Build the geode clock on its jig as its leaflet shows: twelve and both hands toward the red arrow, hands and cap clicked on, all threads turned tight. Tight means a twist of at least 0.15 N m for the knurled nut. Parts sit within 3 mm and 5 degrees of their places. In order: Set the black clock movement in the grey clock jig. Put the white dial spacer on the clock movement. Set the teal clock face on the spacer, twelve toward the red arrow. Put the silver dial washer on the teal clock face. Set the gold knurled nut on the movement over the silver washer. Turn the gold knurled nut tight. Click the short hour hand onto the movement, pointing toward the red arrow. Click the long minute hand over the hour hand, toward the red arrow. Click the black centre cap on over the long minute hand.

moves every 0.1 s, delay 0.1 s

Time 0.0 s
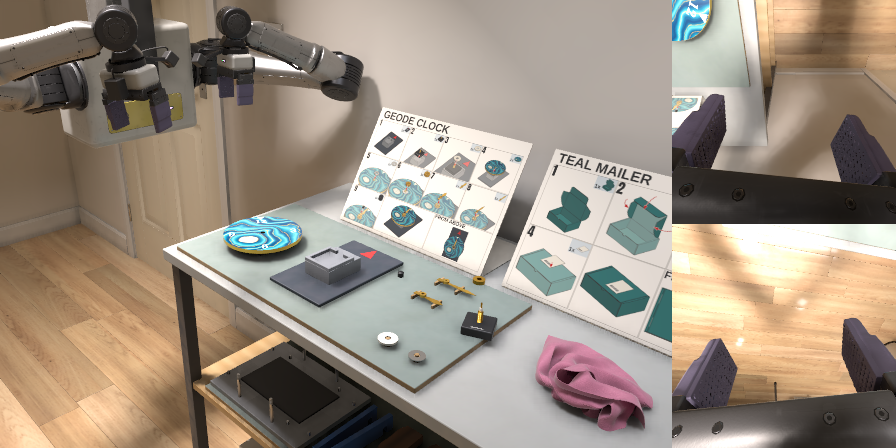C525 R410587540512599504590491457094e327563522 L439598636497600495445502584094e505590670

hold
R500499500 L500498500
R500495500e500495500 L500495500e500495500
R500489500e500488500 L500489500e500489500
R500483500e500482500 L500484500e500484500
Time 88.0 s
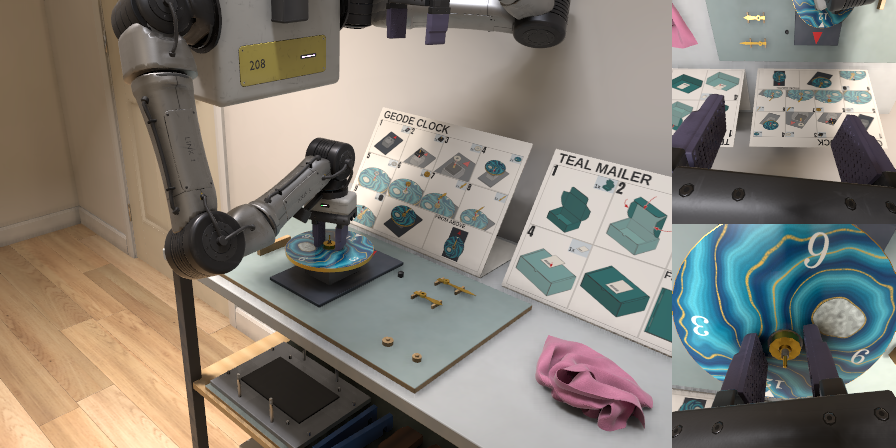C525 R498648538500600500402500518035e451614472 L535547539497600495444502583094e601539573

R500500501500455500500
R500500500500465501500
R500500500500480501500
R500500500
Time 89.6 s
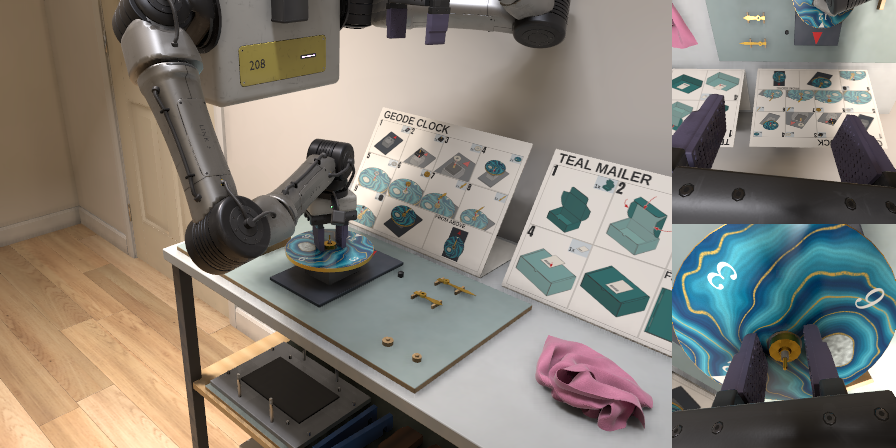C525 R498648538499600499406499467029e459608466 L535547539497600495444502583094e601539573

R500500500500500500494
R500500500500500500494
hold
R500500500500500500494
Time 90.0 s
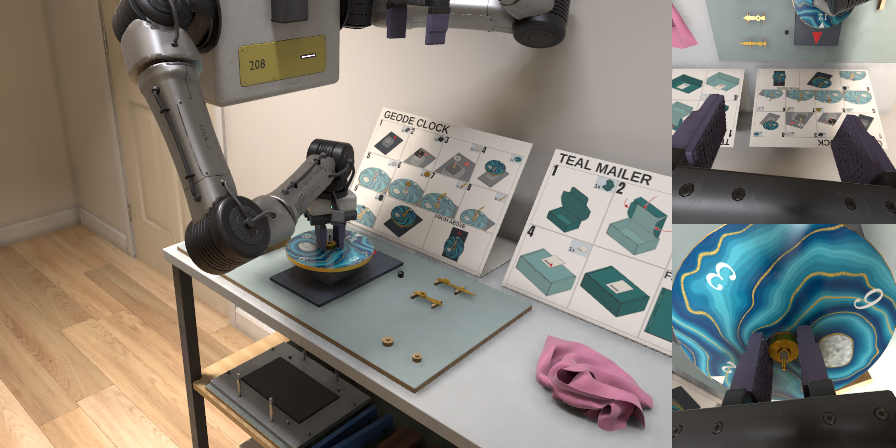C525 R498648538499600499406499467024e459608466 L535547539497600495444502583094e601539573

hold
R500500500500511500500
R500500500500525500500
R500500501500538500500
R500500500500546499504
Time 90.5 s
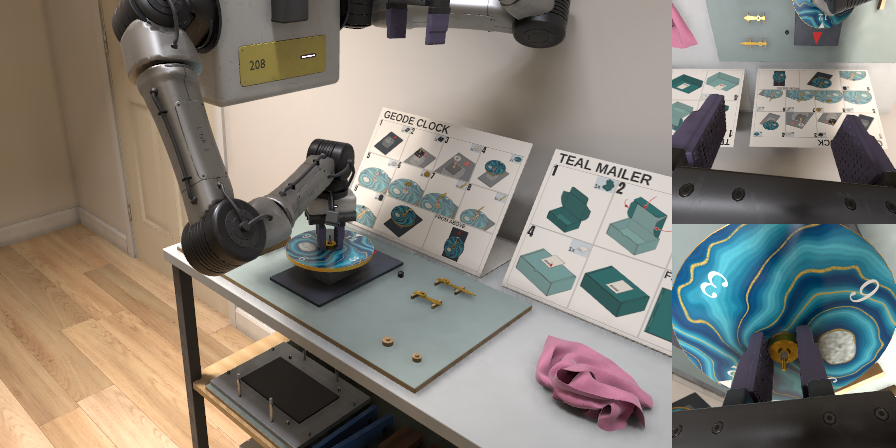C525 R498648538499600500400499490023e454612470 L535547539497600495444502583094e601539573

R500500500500550499500
R500500500500551500500
R501500500500550500500
R501500500500550500500
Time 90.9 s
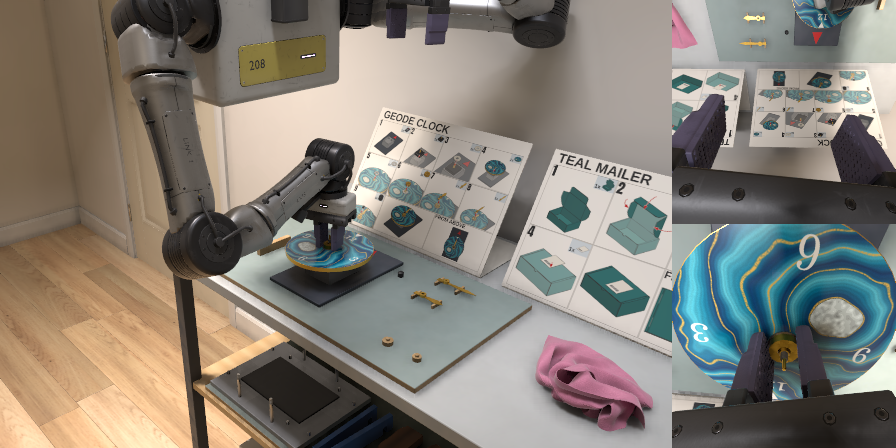C525 R498648538499600500419500559023e443620480 L535547539497600495444502583094e601539573

R501500500500551500500
R501500500500551499500
R501500499500551499504
R500500499500551500504
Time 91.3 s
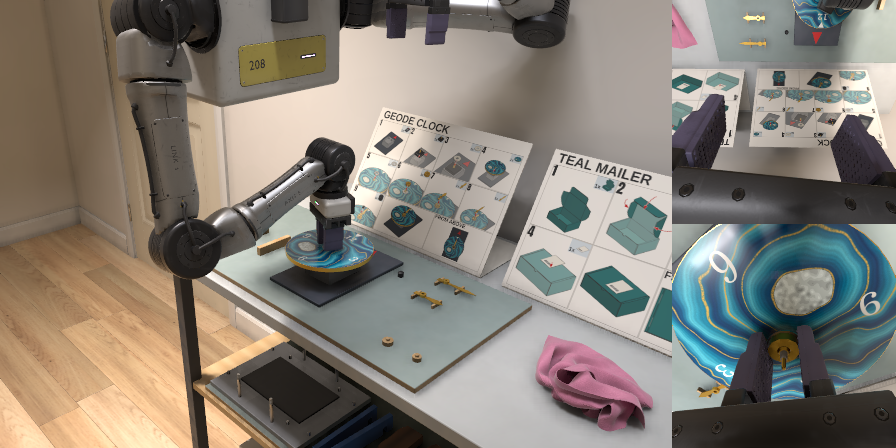C525 R498648538500600500480500598025e433625494 L535547539497600495444502583094e601539573

R501500499500551500500e482507537
R500500500500551500504
R500500500500551500500
R500500500500551500504
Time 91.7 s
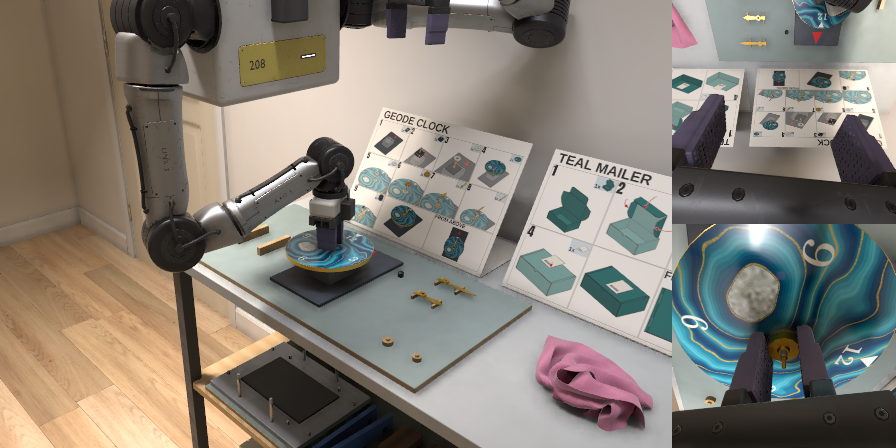C525 R498648538500600500552500585026e425628511 L536547539497600495444502583094e601539573

R500500500500546500500e489499537
R500500500500540500504
R500500500500527500500
hold
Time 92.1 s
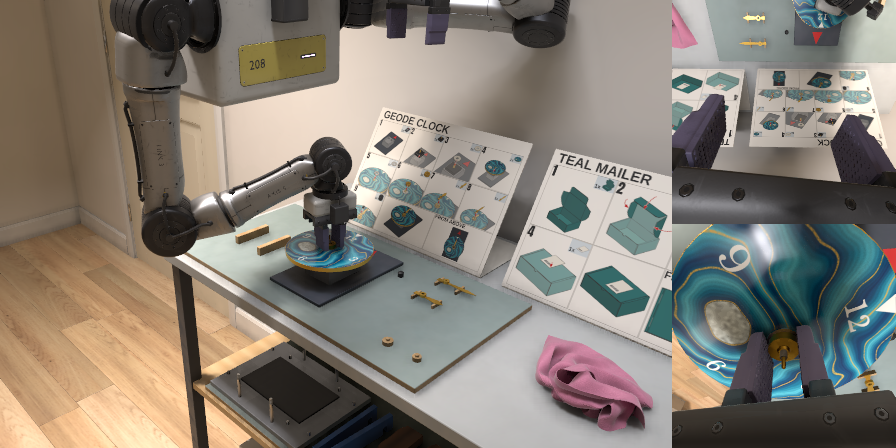C525 R498648538499600500592501538025e422627524 L535547539497600495444502583094e601539573

hold
hold
hold
R500500500500508500500
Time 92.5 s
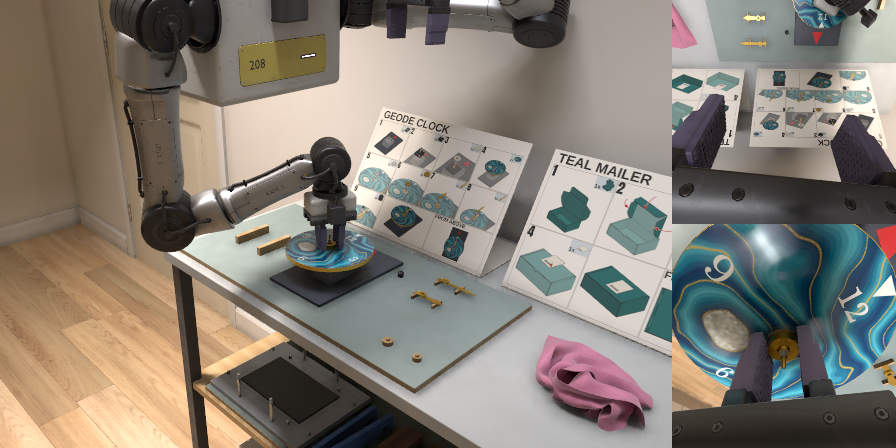C525 R498648538499600500594501533024e421627525 L535547539497600495444502583094e601539573

R500500500500515500500
R500500500500518500500
R500500500499517500500
R501500500499511500500
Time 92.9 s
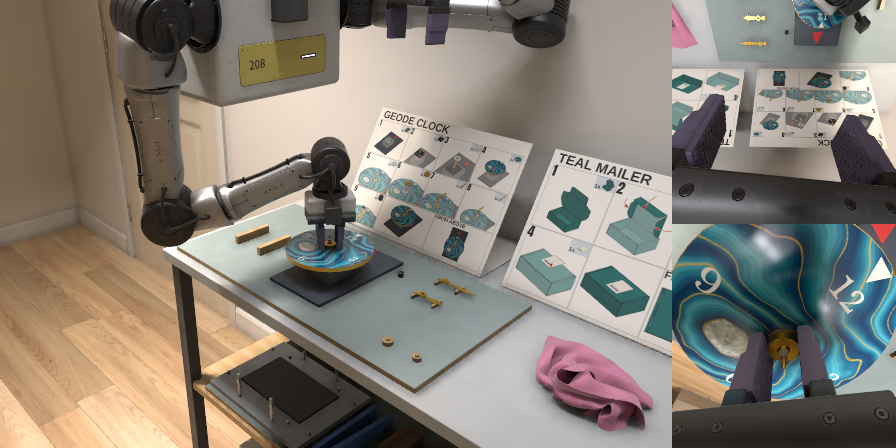C525 R498648538499600500599501511025e420626531 L535547539497600495444502583094e601539573

hold
hold
R501500500500500499511
hold
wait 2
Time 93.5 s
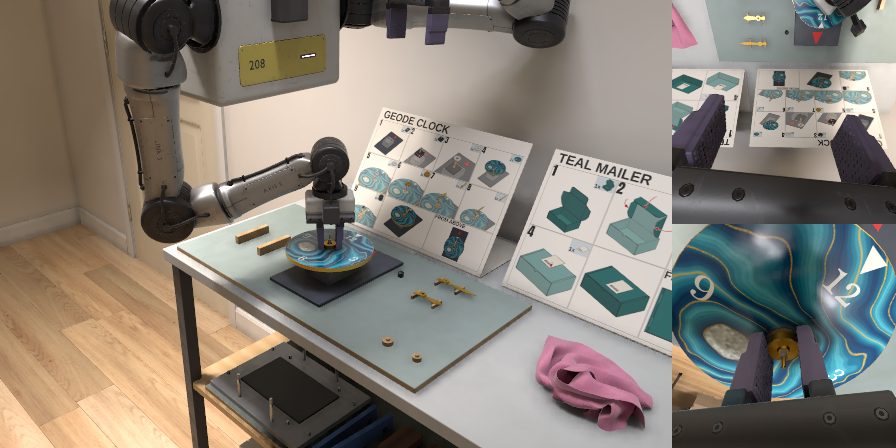C525 R498648538500600499600500507024e420626532 L535547539497600495444502583094e601539573

hold
hold
hold
hold
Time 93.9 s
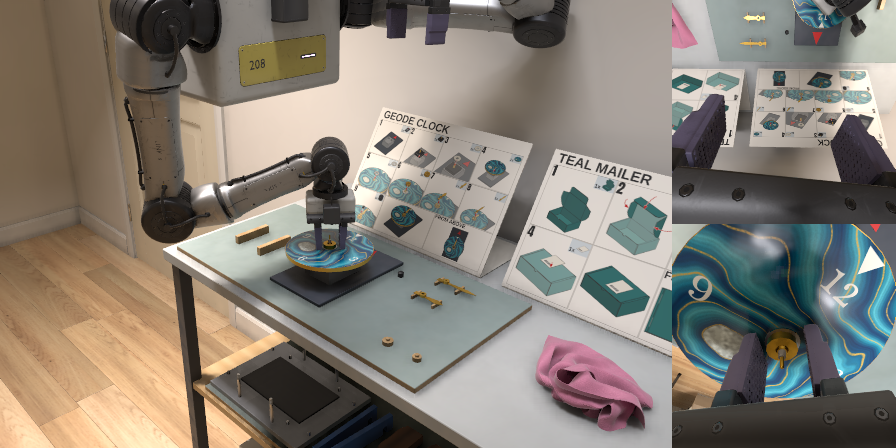C525 R498648538500600499600500508035e420626532 L535547539497600495444502583094e601539573

R500500500500484500500
R500500501500466500500e506506467
R500500499500454500500
R500500499500449501500
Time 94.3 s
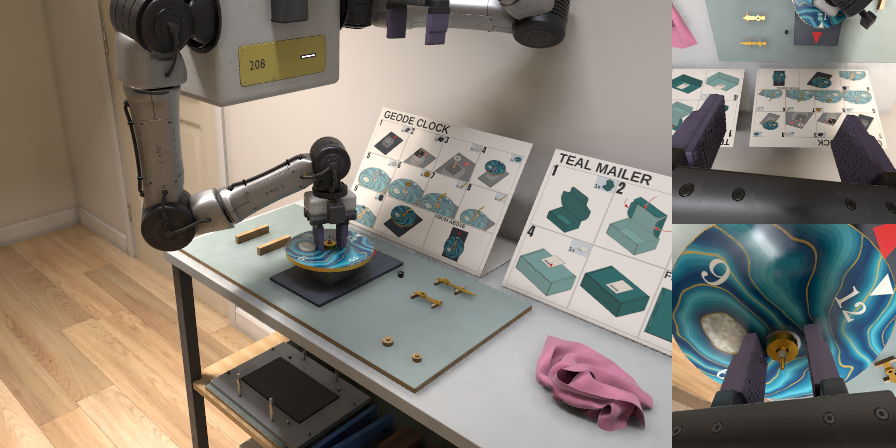C525 R498648538500600499588500547035e422628521 L535547539497600495444502583094e601539573

R500500500500446501500
R500500500501445501500e517498453
R500500500501446500500
R500500500500446500500
